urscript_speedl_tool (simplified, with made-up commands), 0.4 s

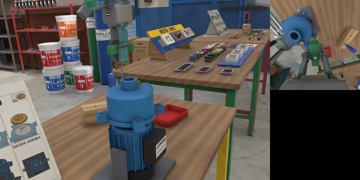R -46 125 683, 0 100 3, -61 -2 79, 20. Base. Camera 451, -2 31 95, 100 5 0

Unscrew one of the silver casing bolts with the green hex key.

speedl(in_tool([-0.002, 0.003, -0.005, 0.04, -0.04, 1.58]), a=5)
rq_move(226)
set_base([0.000, 0.000, 0.000])
